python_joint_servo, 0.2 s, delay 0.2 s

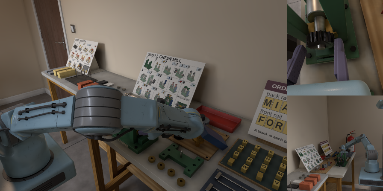R joints 77 66 57 89 -27 94 34, 461 -246 935, 0 87 -49, 100 0 -1, 50. Torso joints 514. Base. Camera 0 -670 1369, 64 64 -42, 71 -71 -1
arm.servo_j([1.351, 1.147, 0.986, 1.557, -0.471, 1.645, 0.594])
arm.gripper.move(0.050)
torso.move(0.514)
base.move(0.000, 0.000, 0.000)

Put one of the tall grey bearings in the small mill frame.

arm.servo_j([1.351, 1.143, 0.982, 1.493, -0.503, 1.731, 0.553])
